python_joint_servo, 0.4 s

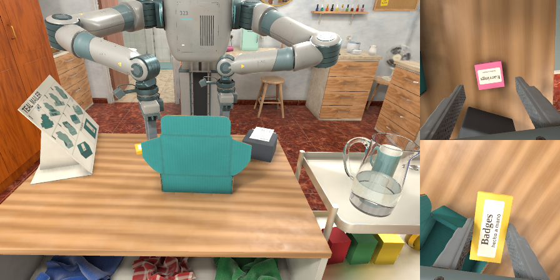R joints 85 29 -100 96 83 -78 136, 616 -129 117, 0 -1 -100, -93 -38 0, 51. L joints 77 34 -101 127 69 -82 10, 435 118 86, 1 0 -100, -100 -7 -1, 81. Torso joints 701. Base. Camera 1380 72 547, -88 -1 -47, -1 100 1
right.servo_j([1.477, 0.507, -1.753, 1.674, 1.457, -1.360, 2.372])
right.gripper.move(0.051)
left.servo_j([1.339, 0.593, -1.768, 2.222, 1.206, -1.432, 0.176])
left.gripper.move(0.081)
torso.move(0.701)
base.move(0.000, 0.000, 0.000)

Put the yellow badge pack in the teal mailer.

right.servo_j([1.439, 0.270, -1.723, 1.508, 1.450, -1.378, 2.815])
right.gripper.move(0.049)
left.servo_j([1.337, 0.593, -1.769, 2.221, 1.204, -1.431, 0.176])
